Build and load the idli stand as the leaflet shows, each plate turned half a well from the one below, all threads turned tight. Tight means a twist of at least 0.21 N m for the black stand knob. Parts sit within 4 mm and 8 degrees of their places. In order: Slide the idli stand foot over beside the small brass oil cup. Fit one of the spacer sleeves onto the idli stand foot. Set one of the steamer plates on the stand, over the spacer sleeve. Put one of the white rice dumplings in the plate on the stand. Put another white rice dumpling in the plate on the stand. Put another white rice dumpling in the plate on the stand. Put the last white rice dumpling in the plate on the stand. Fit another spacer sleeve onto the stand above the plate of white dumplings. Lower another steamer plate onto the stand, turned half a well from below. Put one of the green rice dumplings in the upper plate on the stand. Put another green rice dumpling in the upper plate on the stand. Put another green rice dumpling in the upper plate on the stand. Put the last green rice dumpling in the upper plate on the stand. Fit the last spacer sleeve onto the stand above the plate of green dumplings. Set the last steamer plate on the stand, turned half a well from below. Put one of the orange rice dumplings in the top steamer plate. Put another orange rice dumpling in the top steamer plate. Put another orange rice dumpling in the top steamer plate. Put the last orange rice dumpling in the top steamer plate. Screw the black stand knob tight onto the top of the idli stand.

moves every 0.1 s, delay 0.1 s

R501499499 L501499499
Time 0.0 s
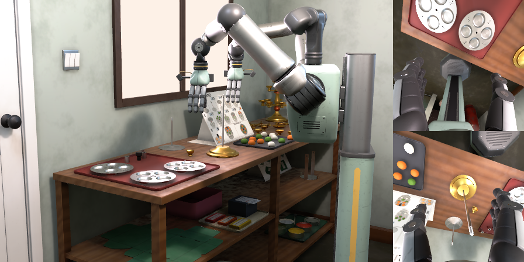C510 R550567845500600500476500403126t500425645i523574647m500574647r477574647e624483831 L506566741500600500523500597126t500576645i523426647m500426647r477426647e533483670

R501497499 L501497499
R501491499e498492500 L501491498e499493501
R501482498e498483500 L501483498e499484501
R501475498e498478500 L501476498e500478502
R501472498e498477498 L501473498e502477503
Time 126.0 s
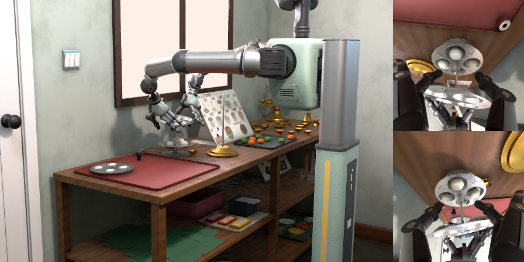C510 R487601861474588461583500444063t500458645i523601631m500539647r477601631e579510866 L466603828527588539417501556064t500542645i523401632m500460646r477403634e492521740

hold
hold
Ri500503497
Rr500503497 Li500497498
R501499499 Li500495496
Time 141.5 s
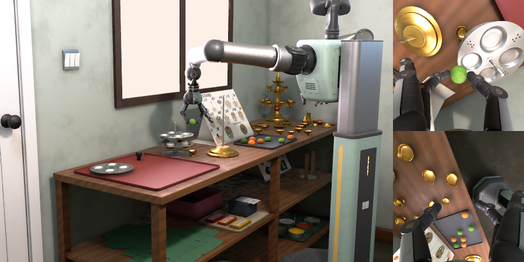C510 R669587967500600500560500420069t500456645i523601631m500543647r477601631e733495938 L496597845499599511401501487030t500525645i523409639m500477646r477413641e523512770

L471515462500495501500
L482519477
L493521490
L499513498
hold
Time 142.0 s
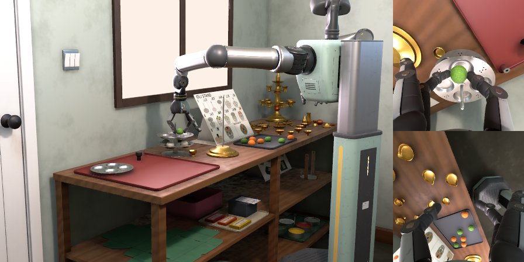C510 R668587967500600500560500420069t500456645i523601631m500543647r477601631e733495938 L484607829498599511402500480030t500525645i523409639m500478646r477413641e524517762

hold
hold
hold
hold
hold
hold
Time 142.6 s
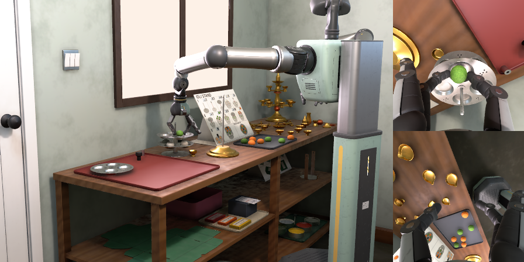C510 R668587967500600500560500420069t500456645i523601631m500543647r477601631e733495938 L484608829498599511402500480030t500525645i523409639m500478646r477413641e525517762

L502499501
L503499501
hold
hold
hold
L497501502
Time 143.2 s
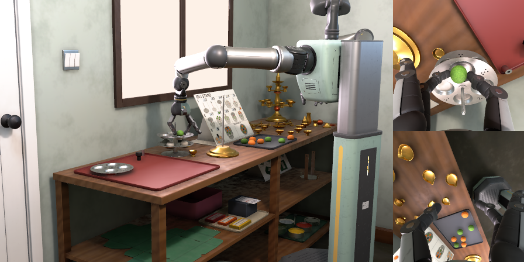C510 R668587967500600500560500420069t500456645i523601631m500543647r477601631e733495938 L484608829498599511402500480030t500525645i523409639m500478646r477413641e524517762

L493502504
hold
hold
hold
hold
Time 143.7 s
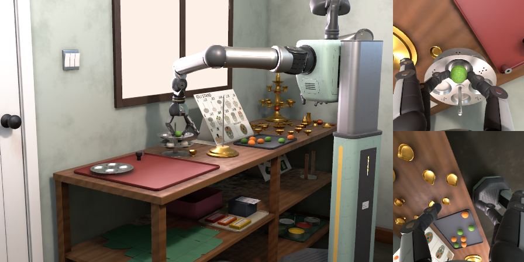C510 R668587967500600500560500420069t500456645i523601631m500543647r477601631e733495938 L482609830498599510402500480030t500525645i523409639m500478646r477413641e524517764

hold
L499500499t500497499i500498498m500504499
R501500500 Lt500499500i500499499m500501500
L500499499t500501500i500499500m500499500
hold
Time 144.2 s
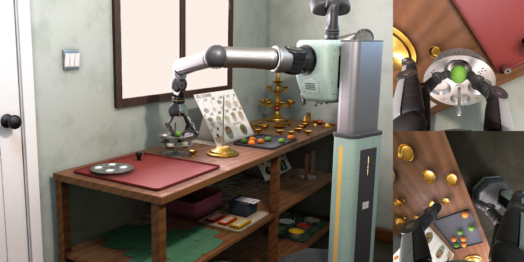C510 R668587967500600500560500420069t500456645i523601631m500543647r477601631e733495938 L482609830498599511402500480031t500525645i523412640m500477647r477413641e524517764

Lt500501500m500499500
L501499499t500502500
Lt500504500i500501501m500497500
Lt500507500i500496497m500493500r500495497
L501497500i500492494r500490493
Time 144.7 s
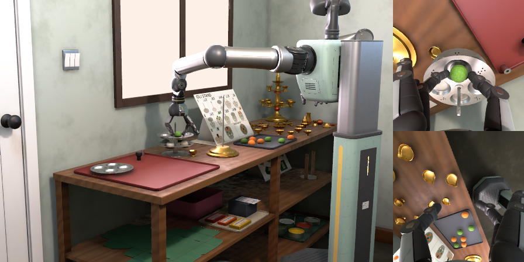C510 R668587967500600500560500420069t500456645i523601631m500543647r477601631e733495938 L481609830498599511402500480037t500529645i523409639m500474647r477413640e524517764

L501493500i500494496r500489492
L504482503500499500500i500496497r500491493
L508471508499497500500i500495496m500499500r500494496
L519466521499493500500i500494495r500496497e498485510
L529466534499489500500r500497498e496480520
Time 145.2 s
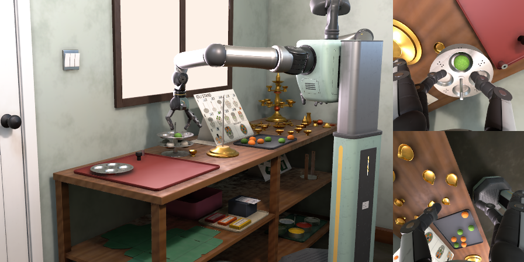C510 R668587967500600500560500420069t500456645i523601631m500543647r477601631e733495938 L484600833497599510403500477047t500533645i523402633m500469647r477400631e524515764

L533467539499487499500i500497497r500498498e496475527
L534468541499487499500i500498498e497472533
L536468541499487499500e500467534
L538470540499487499500i500497497e503465537
L541475539499487499500e504470539
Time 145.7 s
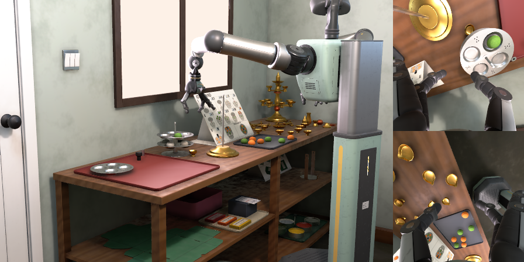C510 R668587967500600500560500420069t500456645i523601631m500543647r477601631e733495938 L501583854496600508411500455048t500533645i523400631m500468647r477398629e523502777

L544481538499487499500e505476539
L548491535499487499500e507478539
L551499531499487499500e508483538
L552508527499487498500e506494538
L552515525500487498500e505502538
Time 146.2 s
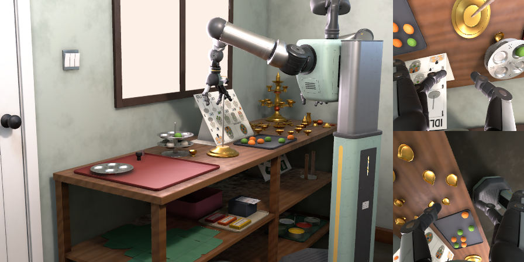C510 R669587967500600500560500420069t500456645i523601631m500543647r477601631e733495938 L529578875495600504426499433048t500533645i523400631m500468647r477398629e527488801

L553521523500487499500e506505541
L553523521500487499500e507508542
L552524520500487499500e509511543
L552525519500487498500e512513544
L551525519500487498500e515515545
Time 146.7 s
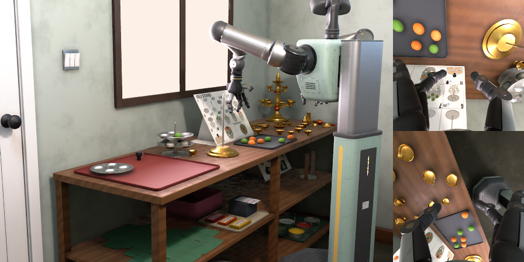C510 R669587967500600500560500420069t500456645i523601631m500543647r477601631e733495938 L555589886496600502443499418048t500533645i523400631m500468647r477398629e530490819

L552526519500486499500e518517546
L552525519500487499500e522518546
L551525519500487499500
L552525519500487498500
L550525519500487498500
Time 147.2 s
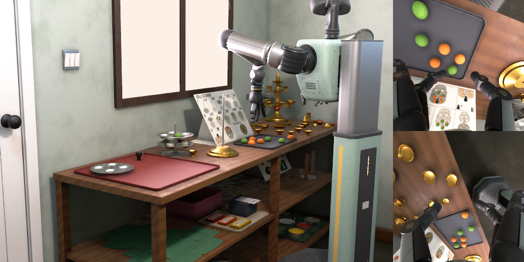C510 R669587967500600500560500420069t500456645i523601631m500543647r477601631e733495938 L583604897497600500465499406048t500533645i523400631m500468647r477398629e541499844

L550525519500487499500e534522538
L551526519500487499500
L550525518501487499500
L547524517501488499500
L534523512501492499500
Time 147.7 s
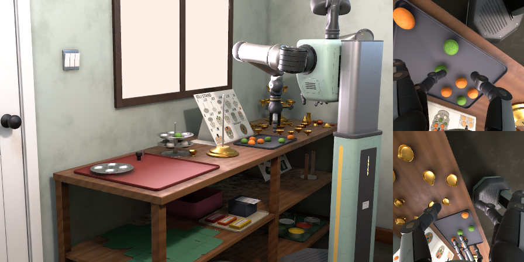C510 R669587967500600500560500420069t500456645i523601631m500543647r477601631e733495938 L611618908499600499489499401048t500533645i523400631m500468647r477398629e560513863

L520521507501495499500
L509513502
hold
hold
hold
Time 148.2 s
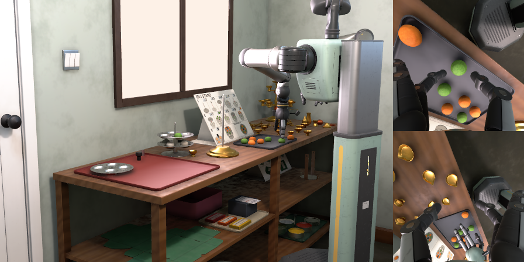C510 R669587967500600500560500420069t500456645i523601631m500543647r477601631e733495938 L619625911500600500495500400048t500533645i523400631m500468647r477398629e568521869

hold
hold
L499500498
L498500497
hold
hold
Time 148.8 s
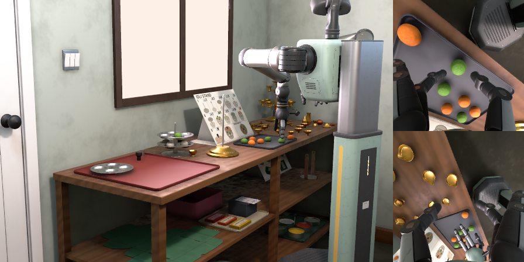C510 R669587967500600500560500420069t500456645i523601631m500543647r477601631e733495938 L618625911500600500495500400048t500533645i523400631m500468647r477398629e568521869

hold
L501509499t500497500i500498498m500504500
L501518499t500495500m500505500e507509504
L500516499m500505500
L500509499t500495500m500505500
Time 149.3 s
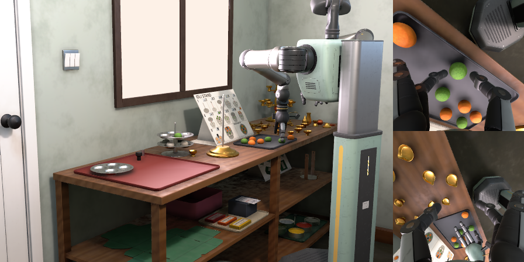C510 R669587967500600500560500420069t500456645i523601631m500543647r477601631e733495938 L618630911500600500495500400042t500531645i523400632m500472647r477398629e569523869

Lt500495500m500505500
Lt500495500m500505500
Lt500499500m500503499
Lt500496499i500499499m500508498r500503503
Li500502502r500505504
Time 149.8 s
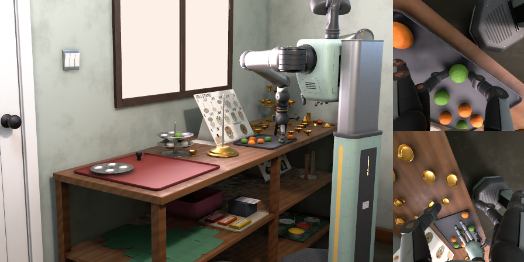C510 R669587967500600500560500420069t500456645i523601631m500543647r477601631e733495938 L618632911500600500495500400035t500528645i523401632m500475647r477398629e569524869

Lt500495499i500503503m500508498r500506505
L500498499i500503502r500506505
L499494498t500495499i500503502r500506505
L496483496r500507505
L489473494500498500500
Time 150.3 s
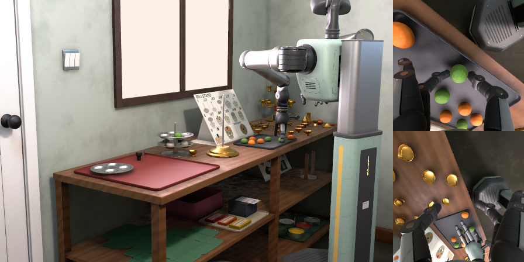C510 R669587967500600500560500420069t500456645i523601631m500543647r477601631e733495938 L618630911500600500495500400033t500527645i523408638m500477647r477406636e569524869

L472473487500494500500
L456477479500491500500i500497498r500504502e461485475
L447482475499489500500e457485469
L445484475499488500500e458487465
L445485476500488500500e462489463
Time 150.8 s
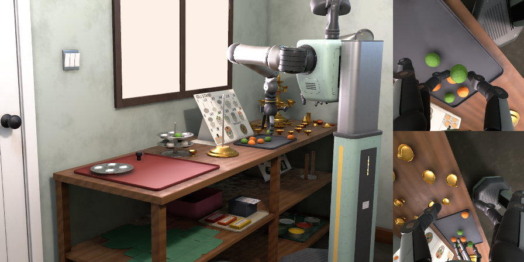C510 R669587967500600500560500420069t500456645i523601631m500543647r477601631e733495938 L598618902500600500509500400032t500526645i523408638m500477646r477413640e553515859

L447486475500489500500e464490460
L445485475500489500500e468489458
L445485475499488500500
L446485475499488500500
L446485475500489500500t500495499
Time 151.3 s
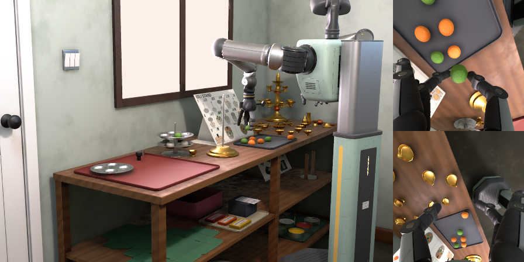C510 R669587967500600500560500420069t500456645i523601631m500543647r477601631e733495938 L569610890500600500531500405031t500526645i523407637m500477646r477413640e533509836

L445485475500489501500e482493457
L445485475500488501500e487490460
L446485476500489500500
L446485476500489500500
L446485475500488500500e497488471
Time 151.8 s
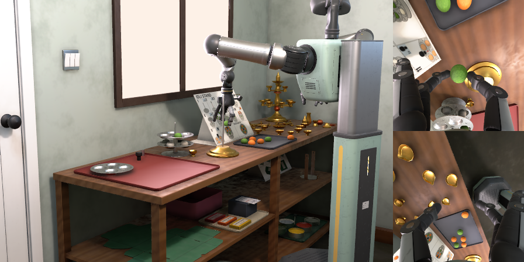C510 R669587967500600500560500420069t500456645i523601631m500543647r477601631e733495938 L539602877500600500550500414031t500526645i523407637m500477646r477413640e524505811

L446485475500488500500e499487474
L445486477500489501500e499493478
L445490477500489501500
L444494480500489501500
L442499481499488500500
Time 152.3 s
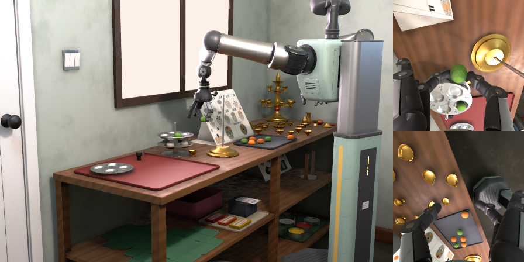C510 R669587967500600500560500420069t500456645i523601631m500543647r477601631e733495938 L509596864500600500568500427031t500525645i523407637m500477646r477413640e522502796

L442504484500488500500
L443507487500489501500e500505514
L446512488500489501500e500510521
L452515489500490501500
L471521492500494501500
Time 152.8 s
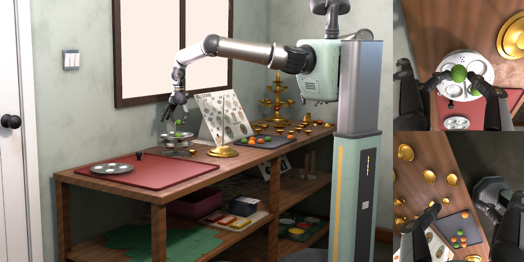C510 R669587967500600500560500420069t500456645i523601631m500543647r477601631e733495938 L478600856501600500582499443031t500525645i523407637m500477646r477413640e521505799

L489521497
L499513499
hold
hold
hold
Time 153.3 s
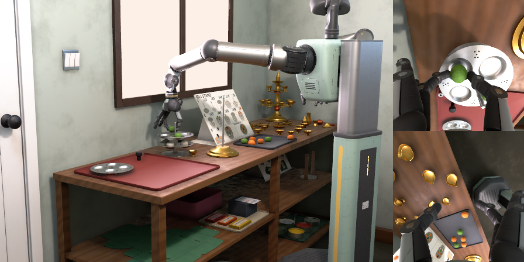C510 R669587967500600500560500420069t500456645i523601631m500543647r477601631e733495938 L473607855500600500584500445031t500525645i523407637m500477646r477413640e521511804

L501500499
hold
hold
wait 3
L502498500
hold
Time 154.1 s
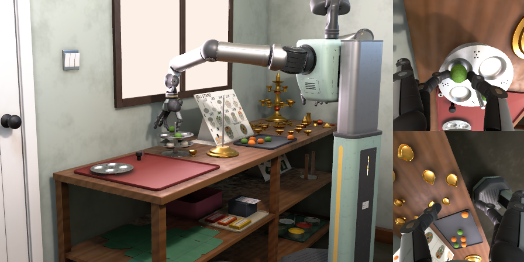C510 R669587967500600500560500420069t500456645i523601631m500543647r477601631e733495938 L473608855500600500584500445031t500525645i523407637m500477646r477413640e521511804

L502499500
hold
hold
L501500498t500497499m500505499
L501502497t500499500m500502500
Lt500501500m500499500
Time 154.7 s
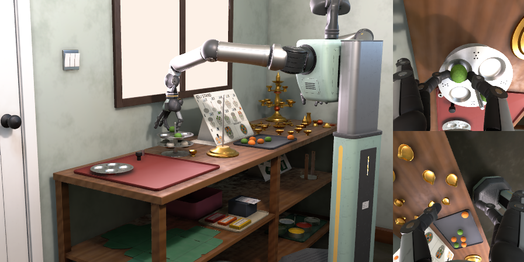C510 R669587967500600500560500420069t500456645i523601631m500543647r477601631e733495938 L473608855500600500584500445031t500525645i523407637m500477646r477413640e521511804

hold
Lt500501500m500499500
Lt500501500
Lt500504500m500497500
Lt500508500i500497498m500493500r500495497
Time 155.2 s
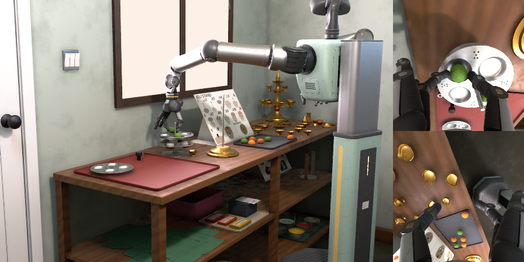C510 R669587967500600500560500420069t500456645i523601631m500543647r477601631e733495938 L473608855500600500584500445034t500527645i523407637m500475647r477413640e521511803

L501497499i500494495m500493500r500490494
L502493499t500504500i500493494r500489493
L508484500500501500500i500493494r500491493
L517477502499504501500i500493494r500494495
L536482505499509501500
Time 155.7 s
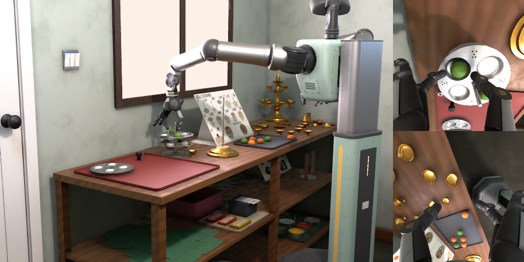C510 R668587967500600500560500420069t500456645i523601631m500543647r477601631e733495938 L474605855500600500583500445048t500533645i523403634m500468647r477401633e521510802

L554492508498514502500e500491486
L562498509497516502500r500498498e501491492
L564499510497516502500
L564500510497516502500r500499499
L562500511498516502500r500497497
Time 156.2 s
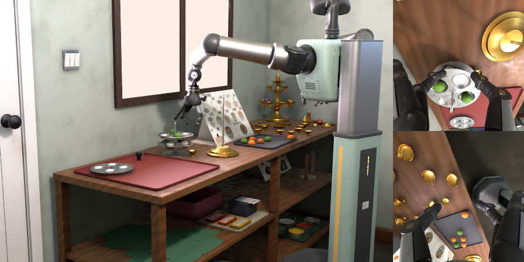C510 R669587967500600500560500420069t500456645i523601631m500543647r477601631e733495938 L501601860496600496568500426048t500533645i523398629m500468647r477399631e521505795

L561503514498517502500r500497497e503495522
L560505518498517502500e505494533
L555509526498516502500r500497497e508497545
L551514533499516502500e512503554
L546519539499516502500e516506558
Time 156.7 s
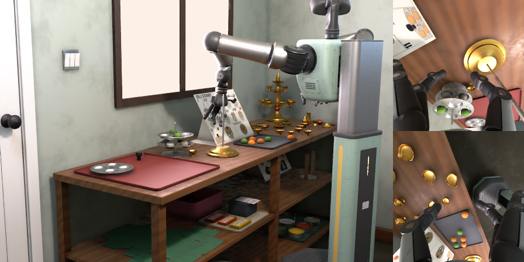C510 R669587967500600500560500420069t500456645i523601631m500543647r477601631e733495938 L533603869489599495542500409048t500533645i523398629m500468647r477400631e523502808

L541521542499517503500e522509561
L539521544500517503500e527511560
L539521544500516503500
L538521543500516503500
L535522539501515503500
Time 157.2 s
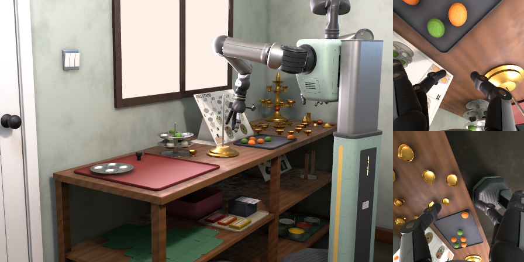C510 R669587967500600500560500420069t500456645i523601631m500543647r477601631e733495938 L555614893482598497512499401048t500533645i523398629m500468647r477400631e536507840

L526522529501511502500
L515520516501506501500e518513520
L505512506501503500500
L501503501
hold
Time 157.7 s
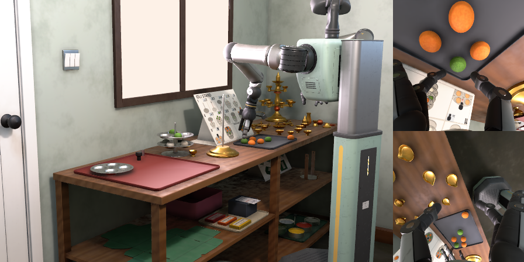C510 R669587967500600500560500420069t500456645i523601631m500543647r477601631e733494938 L567625907479598501495499400048t500533645i523398629m500468647r477400631e548514855

hold
hold
hold
hold
L499500498
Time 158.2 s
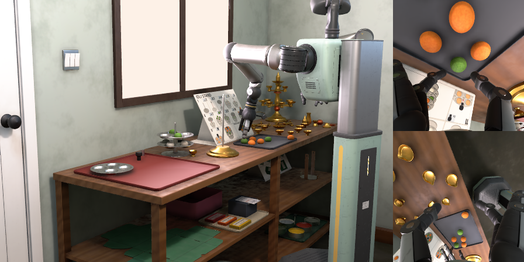C510 R669587967500600500560500420069t500456645i523601631m500543647r477601631e733494938 L567625907479598501495500400048t500533645i523398629m500468647r477400631e548514855

L498500498
hold
hold
hold
L502509499t500496500m500504500r500498498
L504518500t500495500m500506500
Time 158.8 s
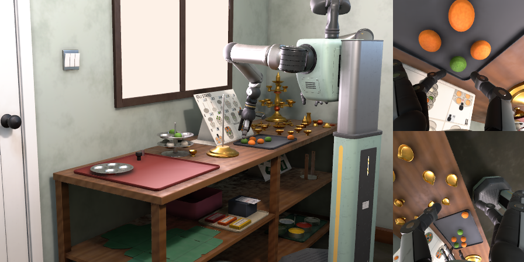C510 R669587967500600500560500420069t500456645i523601631m500543647r477601631e733494938 L567625907479598501495500400048t500533645i523398629m500468647r477400631e548515855

L503517500t500495500
L501509499t500494500m500506500
Lt500494500m500506500r500497497
L500500498t500499500m500501500
Lt500497499i500501501m500506498r500498498
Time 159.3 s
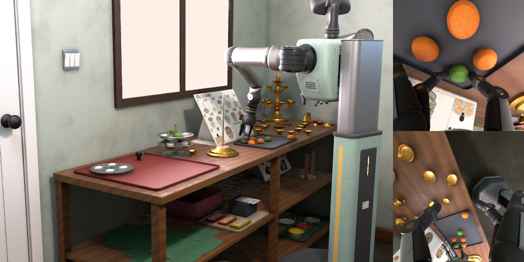C510 R669587967500600500560500420069t500456645i523601631m500543647r477601631e733494938 L568632907479598501495500400036t500528645i523398629m500474647r477401632e549519856

Lt500496498i500504503m500508497r500501501
Lt500495499i500506505m500509498r500502502
Lt500495499i500506505r500503502
L500498499i500506505r500503502
L499494499t500495499i500506504m500507498
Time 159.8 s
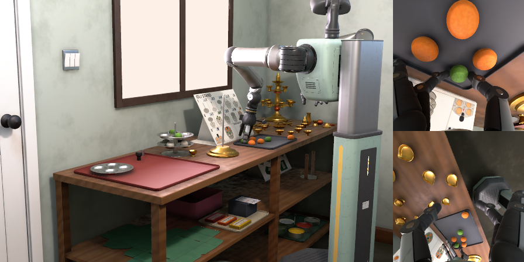C510 R669587967500600500560500420069t500456645i523601631m500543647r477601631e733494938 L568632907479598501495500400034t500527645i523403634m500476647r477404635e549519856

L497483497i500503502r500505503
L492472492
L480469482i500503502r500505503e482475479
L468469473r500505503
L460472467
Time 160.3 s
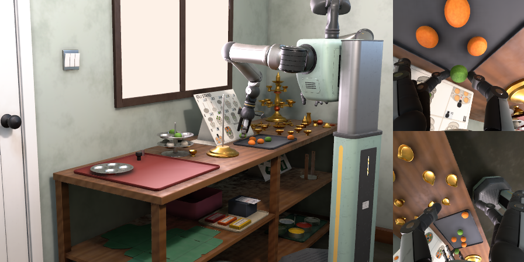C510 R669588967500600499560500420069t500456645i523601631m500543647r477601631e733495938 L564622904479598501495500400032t500526645i523408638m500477646r477410638e544512851

L457474465
L457475464e476482456
L458476465e479482454
L458477466e482486454
L456480464e484491452
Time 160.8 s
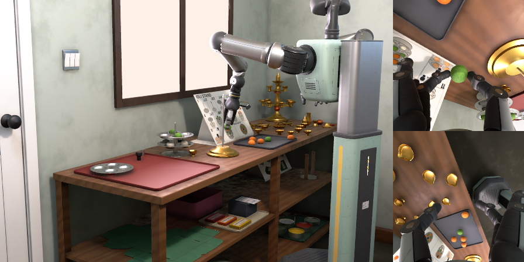C510 R669587967500600500560500420069t500456645i523601631m500543647r477601631e733495938 L541608886480598502495500400032t500526645i523411639m500477646r477413640e530501827

L455484464e487495453
L454488464e490498455
L454493464500500501500e492502456
L452496464e494505458
L453498465e496508462
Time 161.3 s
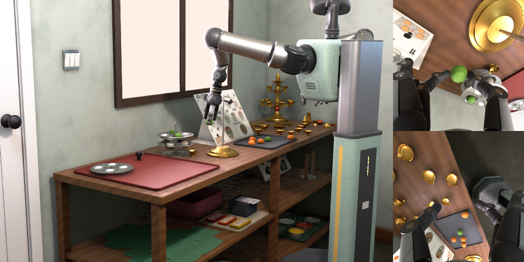C510 R669587967500600500560500420069t500456645i523601631m500543647r477601631e733495938 L517600867480598501495500400032t500526645i523411639m500477646r477413640e523499800

L453500464500500500500e498510465
L456503467e498516469
L461508470
L476515481
L491519493
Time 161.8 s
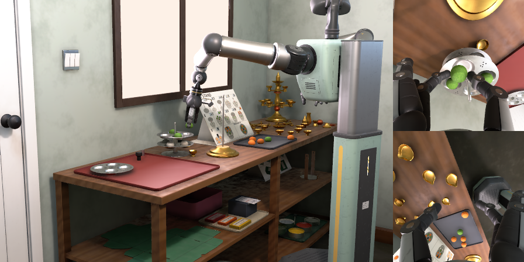C510 R668587967500600500560500420069t500456645i523601631m500543647r477601631e733495938 L493602849480598501494500400032t500526645i523411639m500477646r477413641e521506781

L499512499
L502503500
hold
hold
hold
